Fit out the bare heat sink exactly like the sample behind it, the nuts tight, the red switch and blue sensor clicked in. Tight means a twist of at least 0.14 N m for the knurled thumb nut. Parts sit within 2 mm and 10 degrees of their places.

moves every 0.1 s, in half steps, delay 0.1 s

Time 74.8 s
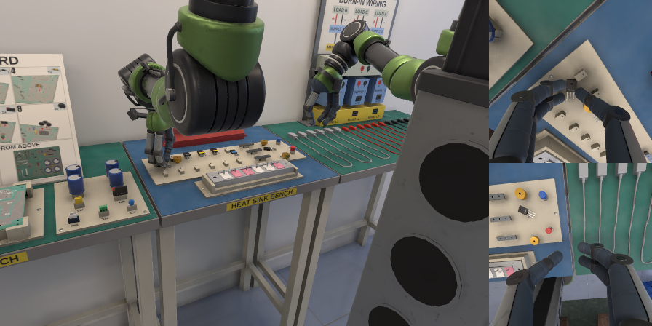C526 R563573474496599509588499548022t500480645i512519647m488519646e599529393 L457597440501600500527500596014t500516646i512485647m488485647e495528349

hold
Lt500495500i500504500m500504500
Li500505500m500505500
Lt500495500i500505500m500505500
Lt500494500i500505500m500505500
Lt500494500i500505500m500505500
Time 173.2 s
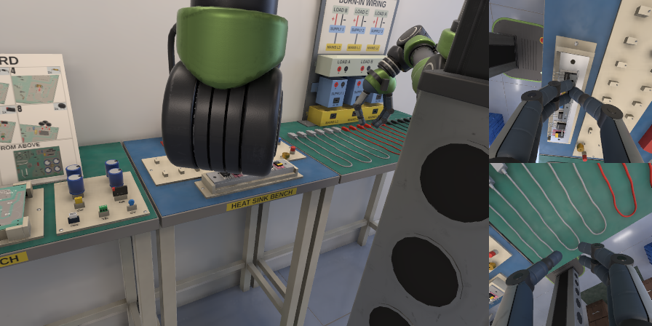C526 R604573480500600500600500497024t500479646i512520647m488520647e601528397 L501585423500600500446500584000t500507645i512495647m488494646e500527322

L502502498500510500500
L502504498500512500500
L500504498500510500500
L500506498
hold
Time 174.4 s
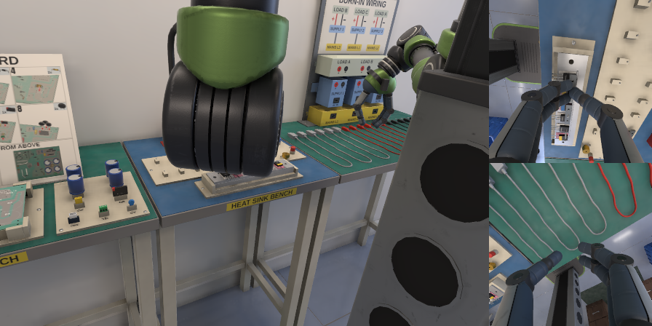C526 R604573480500600500600500497024t500479646i512520647m488520647e601528397 L501587423500600500452500588000t500507645i512495647m488494646e501527322

L500504498
hold
hold
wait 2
Lt500499499i500501499m500500499
Lt500505500i500495499m500495500
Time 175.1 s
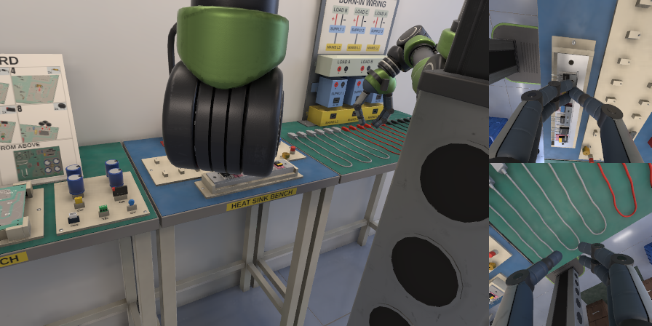C526 R604573480500600500600500497024t500479646i512520647m488520647e601528397 L501588423500600500452500588000t500507645i512495647m488494646e501527322

Lt500509501i500491500m500491501
Lt500509501i500490500
Li500493501
Li500497500
hold
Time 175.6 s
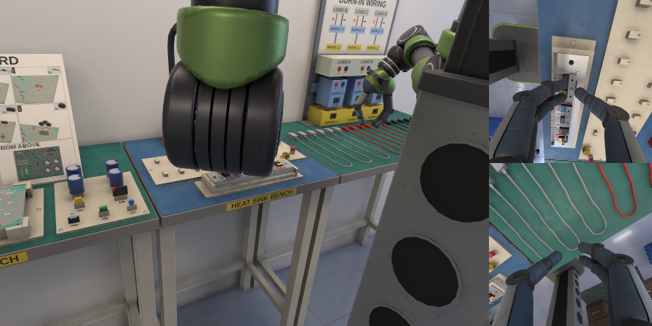C526 R604573480500600500600500497024t500479646i512520647m488520647e601528397 L501588423500600500452500588014t500516646i512485647m488485647e501527322

hold
L502498498
L502496498
L500494498
L500492498
L500490498
L500488502
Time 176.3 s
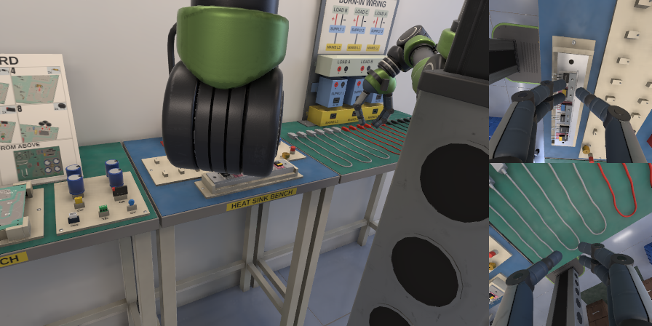C526 R604573480500600500600500497024t500479646i512520647m488520647e601528397 L502587423500600500452500588014t500516646i512485646m488485647e501527322

L501490512
L505492526
L509496543
L513498561
L517500589
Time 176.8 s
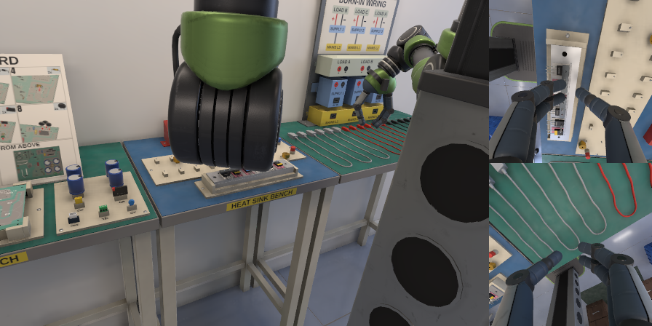C526 R604573480500600500600500497024t500479646i512520647m488520647e601528397 L503585430500600500452500588014t500516646i512485646m488485647e501528329

L521502610
L523506624
L525508628
L523510628
L523508624
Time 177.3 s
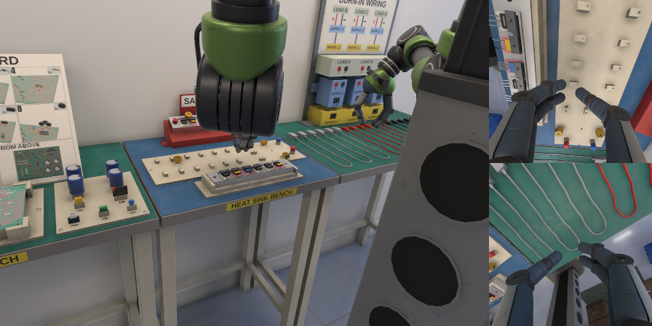C526 R604574481500600500600500497024t500479646i512520647m488520647e601528397 L508587456500600499452501588014t500516646i512485646m488485647e505527355

L519508611
L517506597
L515506577
L511504559
L506506536
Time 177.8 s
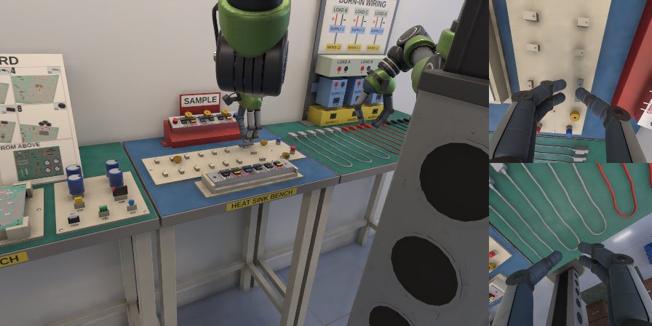C526 R604574481500600500600500497024t500479646i512520647m488520647e601528397 L512589477500600499452501588014t500516646i512485646m488485647e508520377

L502508518
L500508504
L500506500
L500504498
L500502498
